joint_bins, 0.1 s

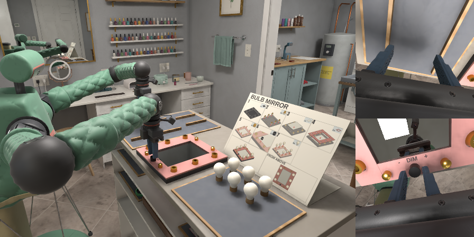R joints -34 109 45 131 108 -86 43, 545 -370 60, 0 0 -100, 18 -98 0, 30. L joints 103 32 -80 116 -73 100 -83, 610 8 132, 0 0 -100, 18 -98 0, 78. Torso joints 489. Base. Camera 308 -1269 552, 34 87 -35, 93 -37 -2

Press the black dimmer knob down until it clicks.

128 128 128 128 128 128 128 0 128 128 128 128 128 128 128 180 128 128 128 128
